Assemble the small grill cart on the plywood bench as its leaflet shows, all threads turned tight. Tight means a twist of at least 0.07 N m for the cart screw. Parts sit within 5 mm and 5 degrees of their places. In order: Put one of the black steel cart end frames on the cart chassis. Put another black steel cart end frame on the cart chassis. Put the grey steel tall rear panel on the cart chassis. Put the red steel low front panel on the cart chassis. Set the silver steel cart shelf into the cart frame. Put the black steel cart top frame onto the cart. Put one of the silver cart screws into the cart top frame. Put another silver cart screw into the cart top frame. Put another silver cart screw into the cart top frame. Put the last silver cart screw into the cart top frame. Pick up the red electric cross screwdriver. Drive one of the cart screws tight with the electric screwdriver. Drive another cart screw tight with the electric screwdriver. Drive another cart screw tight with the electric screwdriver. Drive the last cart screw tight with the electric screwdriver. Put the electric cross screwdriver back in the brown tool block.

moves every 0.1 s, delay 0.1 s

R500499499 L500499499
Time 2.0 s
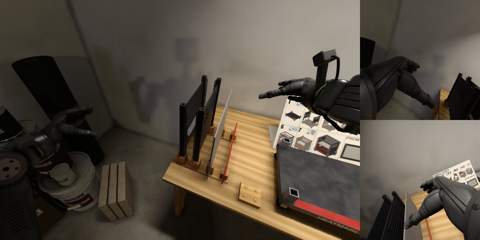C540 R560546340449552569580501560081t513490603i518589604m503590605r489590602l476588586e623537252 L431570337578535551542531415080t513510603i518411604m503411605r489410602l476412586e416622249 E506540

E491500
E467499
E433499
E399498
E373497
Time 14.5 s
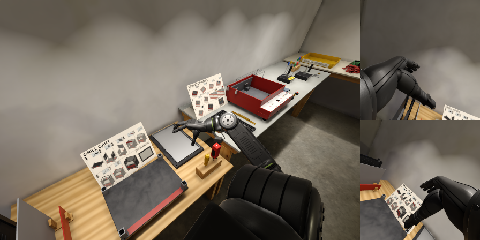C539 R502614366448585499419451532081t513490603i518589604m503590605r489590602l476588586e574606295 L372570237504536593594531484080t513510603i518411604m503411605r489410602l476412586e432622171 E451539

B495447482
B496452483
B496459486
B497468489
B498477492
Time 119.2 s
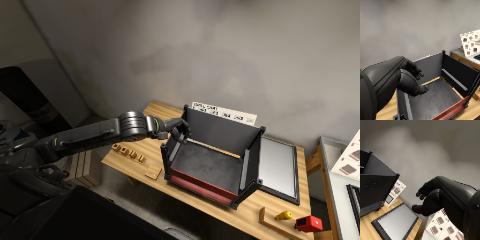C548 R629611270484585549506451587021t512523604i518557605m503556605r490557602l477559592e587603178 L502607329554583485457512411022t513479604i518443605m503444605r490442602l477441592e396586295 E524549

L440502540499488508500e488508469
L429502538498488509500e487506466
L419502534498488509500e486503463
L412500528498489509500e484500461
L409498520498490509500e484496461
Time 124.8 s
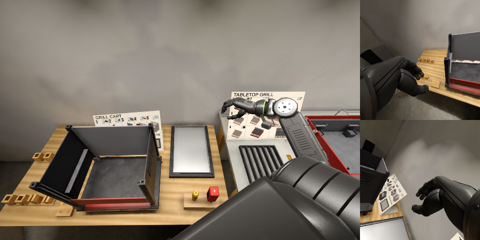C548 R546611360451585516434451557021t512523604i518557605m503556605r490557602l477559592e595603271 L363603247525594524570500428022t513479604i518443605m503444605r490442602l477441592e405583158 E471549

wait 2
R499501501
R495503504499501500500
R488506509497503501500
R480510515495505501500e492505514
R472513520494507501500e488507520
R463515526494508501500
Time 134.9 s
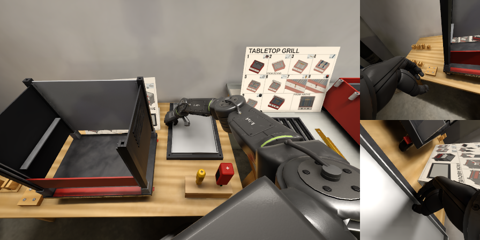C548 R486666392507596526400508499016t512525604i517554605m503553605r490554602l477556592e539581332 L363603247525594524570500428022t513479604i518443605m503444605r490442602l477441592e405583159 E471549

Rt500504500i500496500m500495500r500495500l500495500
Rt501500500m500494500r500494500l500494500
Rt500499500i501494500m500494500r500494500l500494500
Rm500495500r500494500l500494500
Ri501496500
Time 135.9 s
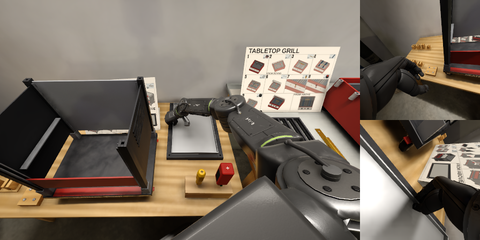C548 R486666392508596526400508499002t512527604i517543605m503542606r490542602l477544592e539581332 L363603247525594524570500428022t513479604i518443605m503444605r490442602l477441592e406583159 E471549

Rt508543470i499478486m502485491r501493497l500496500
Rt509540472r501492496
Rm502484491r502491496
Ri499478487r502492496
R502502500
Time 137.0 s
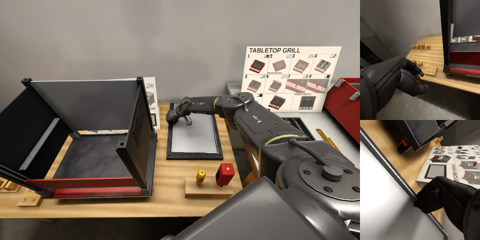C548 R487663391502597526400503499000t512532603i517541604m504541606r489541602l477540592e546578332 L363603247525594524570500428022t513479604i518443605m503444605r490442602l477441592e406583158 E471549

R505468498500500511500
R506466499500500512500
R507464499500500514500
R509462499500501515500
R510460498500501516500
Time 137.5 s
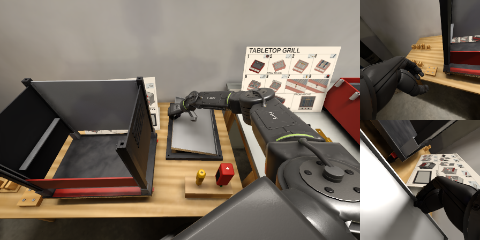C548 R489651391488596526401488499000t512532603i517541604m504541605r490540602l477540592e558574332 L363603247525594524570500428022t513479604i518443605m503444605r490442602l477441592e406583158 E471549

R512458498500501517500
R513457498500500519500
R515458498500500520500
R517459498500500521500t507540471r501495498
R518462498500501522500
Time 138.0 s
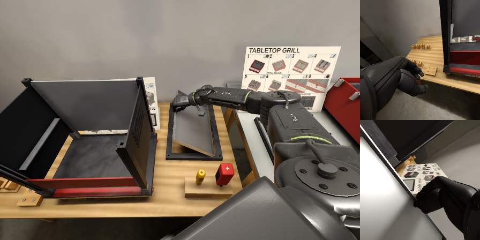C548 R492635390465590526407464499000t513531604i517541604m504540605r490538601l477540592e571573328 L363603247525594524570500428022t513479604i518443605m503444605r490442602l477441592e405583158 E471549

R518466497500501522500
R518470497500501522500
R519473497500501522500
R518476497500501522500
R519479497500502522500
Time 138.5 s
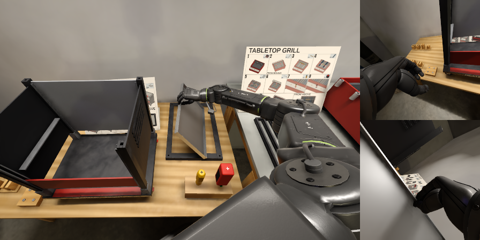C548 R499620390438574526424435500000t513531604i517541604m504540605r490537601l477540592e581577321 L363603247525594524570500428022t513479604i518443605m503444605r490442602l477441592e405583158 E471549

R519482497500502522500t505541471r500498499
R520485496500502522500
R520487496501502522500
R519484496501504522500
R518478495501506520500
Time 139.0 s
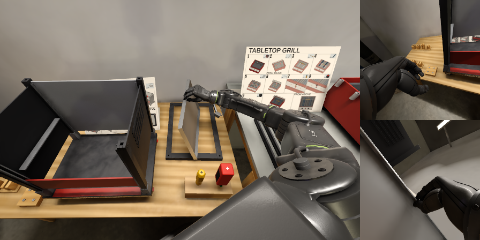C548 R505614389421554528444417501000t513531604i517541604m504540605r490537601l477540592e583582317 L363603247525594524570500428022t513479604i518443605m503444605r490442602l477441592e405583158 E471549

R513461496501510515500
R510444496501513508500
R509431496500512503500
R511426495500509500500
R514425496
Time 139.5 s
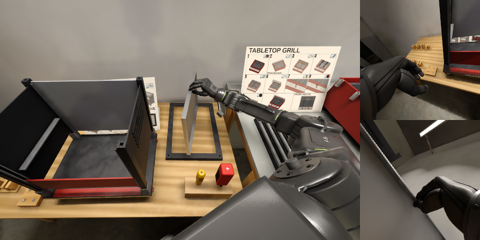C548 R510598388416537540462408506000t513531604i517541604m504540605r489537601l477540592e591580311 L363603247525594524570500428022t513479604i518443605m503444605r490442602l477441592e405583158 E471549

R515426497
R515433498
R513444499
R509463498
hold
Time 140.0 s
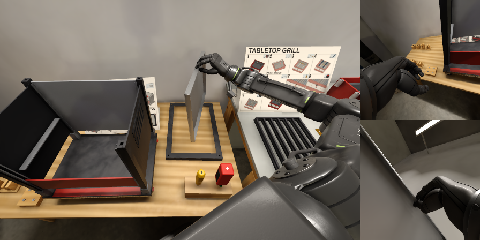C548 R516571388418538543461408508000t513531604i517541604m504540605r489537601l477540592e601563309 L363603247525594524570500428022t513479604i518443605m503444605r490442602l477441592e405583158 E471549

hold
Rt504541471i498480488m501486491r501498499
hold
hold
R501497498 L500498498
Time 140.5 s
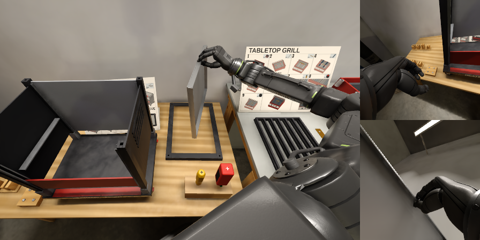C548 R517567388418538543462408508000t513531604i518541604m504540605r490537601l477540592e602560308 L363603247525594524570500428022t513479604i518443605m503444605r490442602l477441592e405583158 E471549

R501492498e500492501 L500494498e499495500
R500486499e500486501 L500488499e499488500
R500478498e500479501 L500480499e499480500
R500471498e500474500 L500473499e499475501
R501464498e501469500 L500467498e498471501
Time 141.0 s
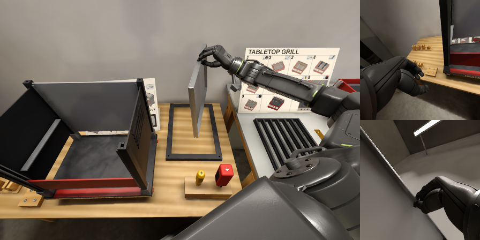C548 R517566388418538543462408508000t512531604i518541604m504540605r490538602l477540592e602558308 L363602247525594524570500429022t513479604i518443605m503444605r490442602l477441592e405582158 E471549

R501466498e500470500 L500468498e499471501
R501467498e500470500 L500469498e499470500
R500469498e500471500 L500471499e499471500
R500471498e500472500 L500472499e500472500
R500469498e500471500 L500471499e499471500
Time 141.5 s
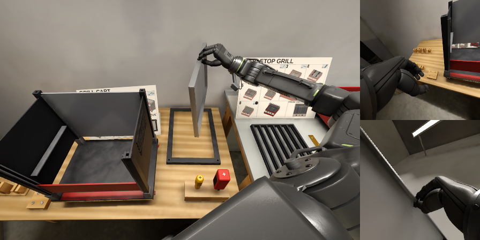C548 R517565388418538543462408508000t512531604i518541604m504540605r490538602l477540592e602558308 L363601247525594524570500428022t513479604i518443605m503444605r490442602l477441592e405582158 E471549

R500470498e500472500 L500472499e500472500
R501470498e500471500 L501472498e500472500
R501470498e500472500 L501472498e500472500
R501470498e500472500 L500472498e500472500
R500469498e500472500 L500471499e499471500
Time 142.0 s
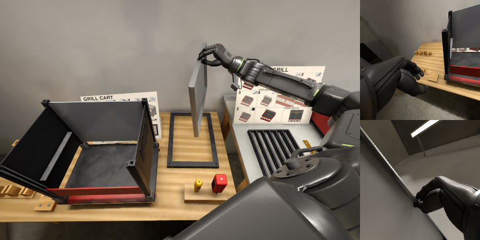C548 R517565388418538543462408508000t512531604i518541604m504540605r490538602l477540592e602559308 L363601247525594524570500428022t513479604i518443605m503444605r490442602l477441592e405583158 E471549

R500470498e500472500 L500472499e499472501
R500470498e500472500 L500472499e499472500
R501472498e500472500 L500473498e500473500
R501473498t504541471i498481488m501485490r500498499e500473500 L500475498e501473500
R501477498e499474500 L500479498e502474500
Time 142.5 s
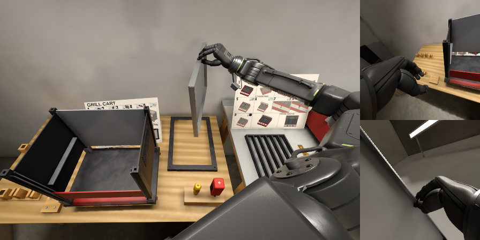C548 R517565388418538543462408508000t512531604i518541604m504540605r490538602l477540592e602559308 L363601247525594524570500428022t513479604i518443605m503444605r490442602l477441592e405583158 E471549

R500483497e499482501 L500485498e501480500
Re499490501
R500495498
hold
hold
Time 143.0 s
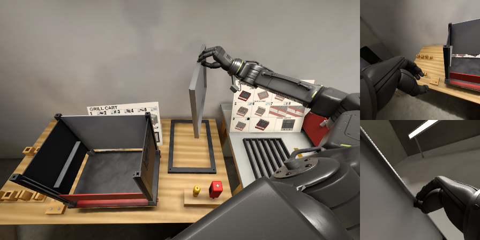C548 R517567388418538543462408508000t512531604i517540604m504540605r489538602l477540592e602560308 L363603247525594524570500428022t513479604i518443605m503444605r490442602l477441592e405583158 E471549

hold
hold
R498496497
R490492497500502500500
R479486496500505500500e496512502
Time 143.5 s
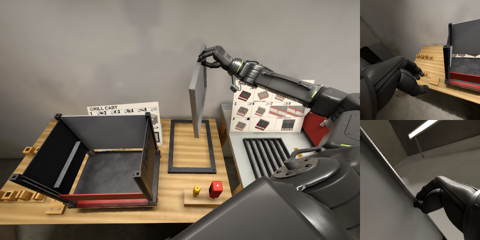C548 R517567388418538543462408508000t512531604i517540604m504540605r489538602l477540592e602560308 L363603247525594524570500428022t513479604i518443605m503444605r490442602l477441592e405583158 E471549

R470477494500508500500e493522502
R467468492500512500500e490532501
R471458490500517500500t504542471r501497499e489533500
R480449489500521500500e490527500
R492442487500524500500e494514501
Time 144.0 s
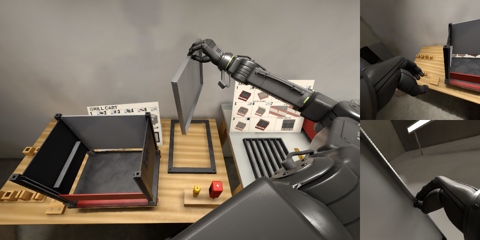C548 R506559387424538552462408512000t512531604i517540604m504540605r489538602l477540592e599568309 L363603247525594524570500428022t513479604i518443605m503444605r490442602l477441592e405583157 E471549

R503442486500524500500e498502502
R510448485500522500500e502492502
R512460487501518501500e504489501 L501499499
R509474491e503490501
Re501494501
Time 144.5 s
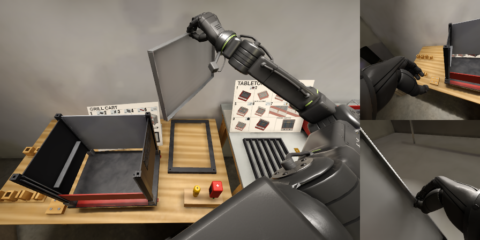C548 R506539384443539572468408523000t512531604i517540604m504540605r489538602l477540592e598570309 L363603247525594524570500429022t513479604i518443605m503444605r490442602l477441592e405583158 E471549

R502494497500502500500
hold
hold
hold
hold
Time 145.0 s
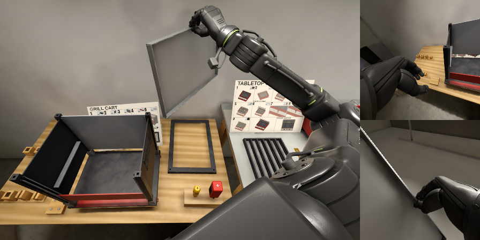C548 R507536383447538575469408525000t512530604i517540604m504540605r489538602l477540592e598569309 L363603247525594524570500428022t513479604i518443605m503444605r490442602l477441592e405583158 E471549

hold
hold
R501498497t504542470i498482489r501496498
hold
hold
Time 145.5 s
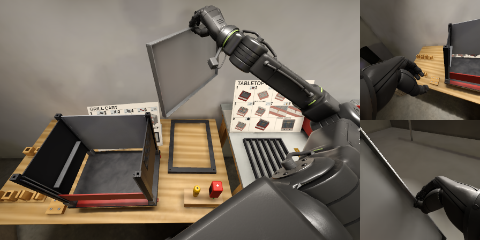C548 R507536383447538575469408524000t511531604i517540604m504540605r489538602l477540592e598569309 L363603247525594524570500428022t513479604i518443605m503444605r490442602l477441592e405583158 E471549

hold
hold
B500502499
B500506498
B500512495
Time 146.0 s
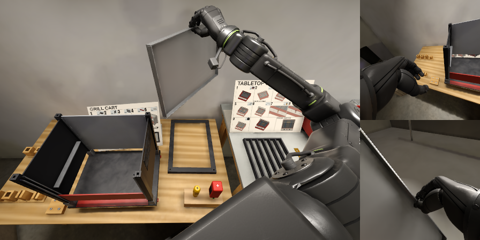C548 R507536383447538575469408524000t511530604i518540604m504540605r489538602l477540592e598569309 L363603247525594524570500428022t513479604i518443605m503444605r490442602l477441592e405583158 E471549

B500518492
R498497496i498483490 B500525488
B501532486
B501538483
B501544481
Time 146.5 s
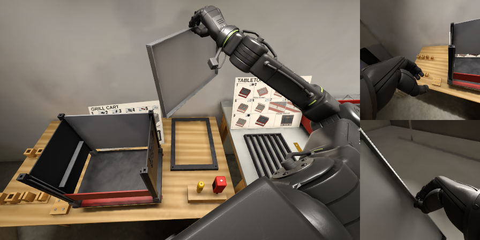C548 R507536383446538575469408524000t511530604i517540604m504540605r489538602l477540592e598569309 L363603247524594524570500428022t513479604i518443605m503444605r490442602l477441592e404583157 E471549

B501549478
B501554476
B501558474
R499498497 B502562472
B502565471
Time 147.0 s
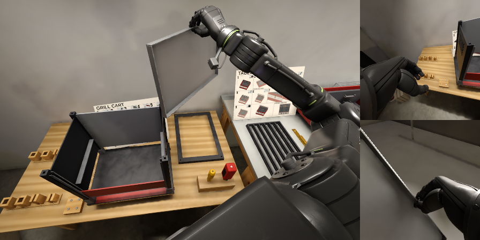C548 R507536383446538575469408524000t511531604i517540604m504540605r489538602l477540592e598569309 L363603247525594524570500429022t513479604i518443605m503444605r490442602l477441592e405583158 E471549

B502568470
B502570469
B503571468
B503572468
B502572468
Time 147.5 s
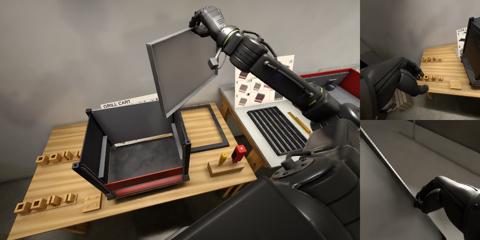C548 R507536383446538575469408524000t511530604i517540604m504540605r489538602l477540592e598569310 L363603247525594524570500428022t513479604i518443605m503444605r490442602l477441592e405583158 E471549

B502572468
B502570468
Rt505542470r502495498 B502568469
B502566471
B502563472
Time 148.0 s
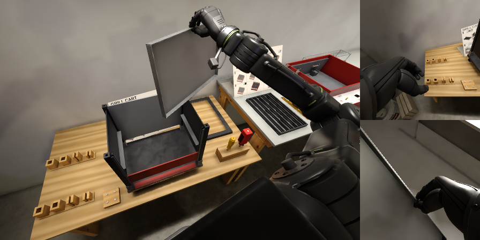C548 R507536383447538575469408524000t511530604i517540604m504540605r489538602l477540592e599569310 L363603247525594524570500428022t513479604i518443605m503444605r490442602l477441592e405583158 E471549

B502559473
B501554475
B501550478
B501545480
B501539483
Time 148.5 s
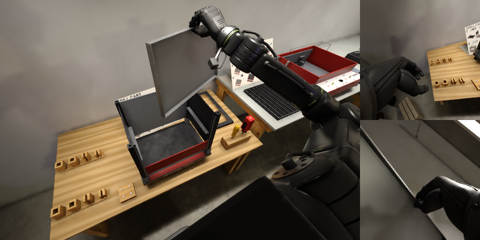C548 R508536383447538575469408524000t511531604i517540604m504539605r490538602l477540592e599569310 L363603247525594524570500428022t513479604i518443605m503444605r490442602l477441592e406583158 E471549

B501533485
B500527488
B500520491
B500513494
B500507497
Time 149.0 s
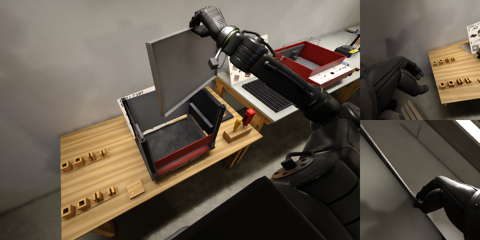C548 R508536383447538575469408524000t511530604i517540604m504539605r490537602l477540592e599569310 L364603247525594524570500428022t513479604i518443605m503444605r490442602l477441592e406583158 E471549

hold
hold
hold
hold
hold
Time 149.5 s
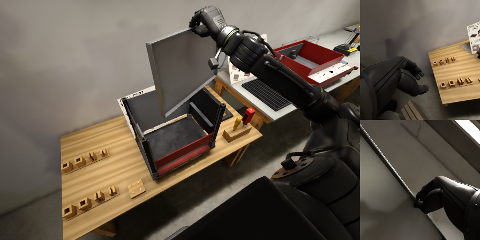C548 R507536383447538575469408524000t511530604i517540604m504539605r490538602l477540592e598569309 L363603247525594524570500428022t513479604i518443605m503444605r490442602l477441592e405583158 E471549

R487505497
R473512497
R458519498500501500500
R451523498
R455527497
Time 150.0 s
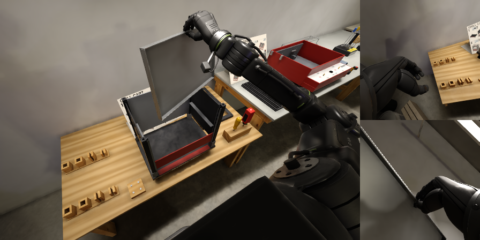C548 R501539383447538576469408525000t511530604i517540604m504539605r490538602l477540592e593575313 L363603247525594524570500429022t513479604i518443605m503444605r490442602l477441592e405583158 E471549

R465529496
R480530495
R492530496
R499530497
R502530499
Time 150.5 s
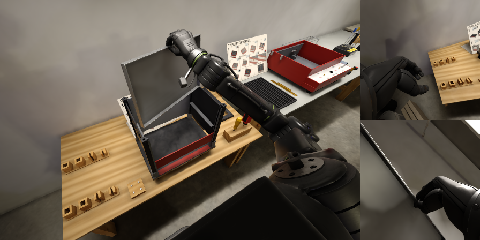C548 R488553382447538576469408524000t512530604i517540604m504539605r490537602l477540592e580591314 L363603247525594524570500428022t513479604i518443605m503444605r490442602l477441592e406583158 E471549

R503531497500501500500
R503533495500503500500
R506534490500506500500
R508535485500508500500e490534467
R510536482500510500500e488535462
